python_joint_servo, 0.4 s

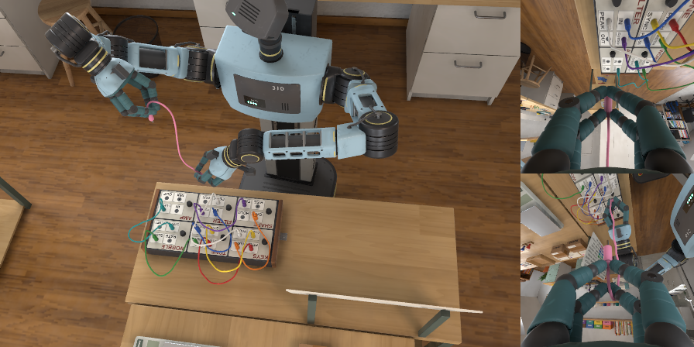R joints 138 40 -80 60 137 -109 -117, 418 -180 530, 14 62 -77, -98 22 0, 1, tips 18 -7 131, 19 10 131, -19 6 130, -19 -6 130. L joints 121 25 -101 107 -58 44 83, 404 -110 232, 8 -66 -75, 99 12 0, 0, tips 19 5 131, 19 -6 132, -19 -8 130, -19 11 130. Torso joints 645. Base. Camera 962 290 1383, -45 -19 -87, -26 96 -8
right.servo_j([2.403, 0.699, -1.393, 1.051, 2.394, -1.908, -2.041])
right.gripper.move(0.001)
right.move_thumb(0.018, -0.007, 0.131)
right.move_index(0.019, 0.010, 0.131)
right.move_middle(-0.019, 0.006, 0.130)
right.move_ring(-0.019, -0.006, 0.130)
left.servo_j([2.108, 0.442, -1.761, 1.871, -1.011, 0.763, 1.445])
left.gripper.move(0.000)
left.move_thumb(0.019, 0.005, 0.131)
left.move_index(0.019, -0.006, 0.132)
left.move_middle(-0.019, -0.008, 0.130)
left.move_ring(-0.019, 0.011, 0.130)
torso.move(0.645)
base.move(0.000, 0.000, 0.000)

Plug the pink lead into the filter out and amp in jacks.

right.servo_j([2.406, 0.680, -1.389, 1.035, 2.394, -1.909, -2.035])
right.gripper.move(0.000)
right.move_thumb(0.018, 0.001, 0.127)
right.move_index(0.019, -0.003, 0.125)
right.move_middle(-0.019, -0.004, 0.125)
right.move_ring(-0.019, 0.005, 0.125)
left.servo_j([2.106, 0.403, -1.763, 1.842, -1.021, 0.748, 1.461])
left.move_thumb(0.019, -0.004, 0.127)
left.move_index(0.019, 0.010, 0.124)
left.move_middle(-0.019, 0.003, 0.125)
left.move_ring(-0.019, -0.001, 0.126)
